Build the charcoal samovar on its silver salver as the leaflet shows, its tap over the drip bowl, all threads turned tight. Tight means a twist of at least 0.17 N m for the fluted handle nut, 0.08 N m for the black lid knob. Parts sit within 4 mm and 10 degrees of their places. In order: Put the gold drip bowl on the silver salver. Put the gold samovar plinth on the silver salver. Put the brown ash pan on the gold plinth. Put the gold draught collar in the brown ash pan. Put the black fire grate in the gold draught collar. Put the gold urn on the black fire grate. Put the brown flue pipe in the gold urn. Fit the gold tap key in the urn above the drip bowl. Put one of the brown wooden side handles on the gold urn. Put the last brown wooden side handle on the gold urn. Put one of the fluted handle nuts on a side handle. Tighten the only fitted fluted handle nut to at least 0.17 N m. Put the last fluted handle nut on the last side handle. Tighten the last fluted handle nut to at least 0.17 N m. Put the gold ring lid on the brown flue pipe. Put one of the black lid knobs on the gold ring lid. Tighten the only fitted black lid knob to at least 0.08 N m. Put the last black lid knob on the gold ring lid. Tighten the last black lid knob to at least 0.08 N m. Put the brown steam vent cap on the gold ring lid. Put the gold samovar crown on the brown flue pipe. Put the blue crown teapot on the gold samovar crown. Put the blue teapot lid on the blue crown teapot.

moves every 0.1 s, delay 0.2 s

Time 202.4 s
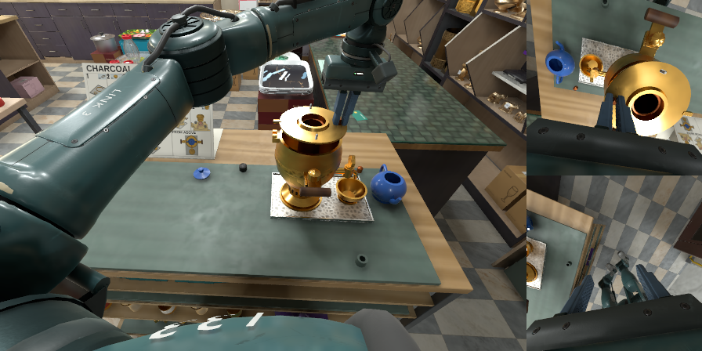C544 R597565271500600500554500416072e630522205 L542576364497600500400497505007e479531327 E523544

hold
hold
hold
hold
hold
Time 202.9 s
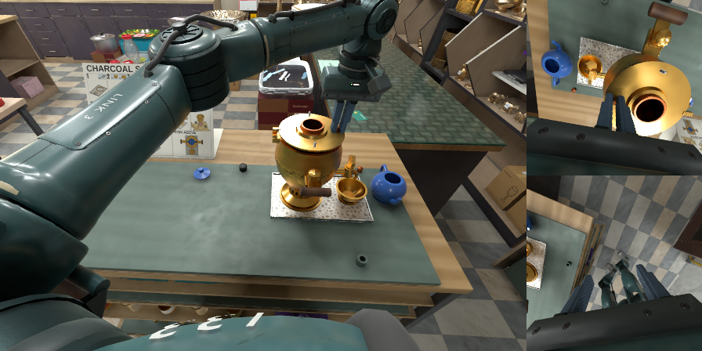C544 R597565271500600500554500416072e630522205 L542580364498600500400498505007e478533328 E523544

L500498499
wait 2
L500499499
hold
L500499500
L500500500501500501500
L500501500502499500500
L500502500
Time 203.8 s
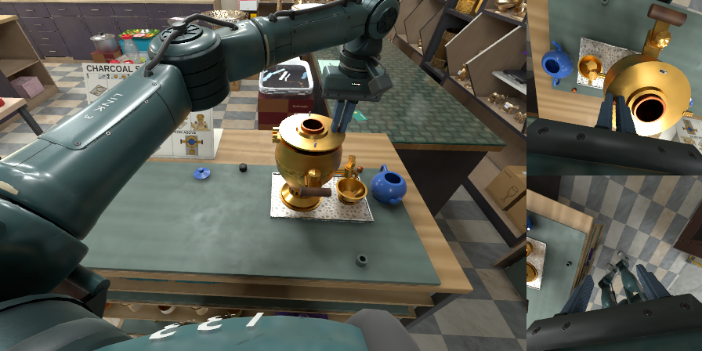C544 R597565271500600500554500416072e630522205 L542579364497600500400497505007e478533328 E523544

L499502500
L499502499500501501500
L500501499500503501500
L500500499
L500501500500500500500
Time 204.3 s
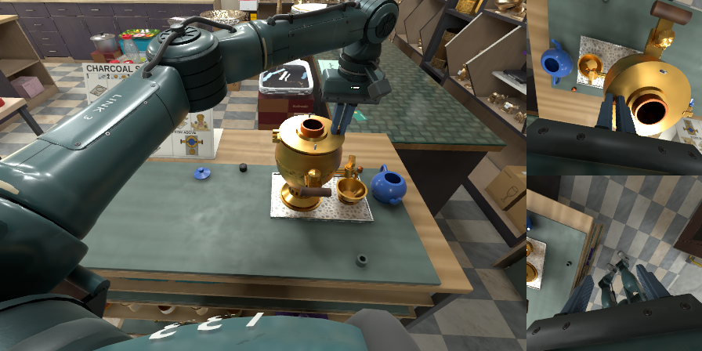C544 R597565271500600500554500416072e630522205 L542581363498600502400498504007e477533328 E523544

L499502500500499500500
L499501500
L500500500
hold
hold
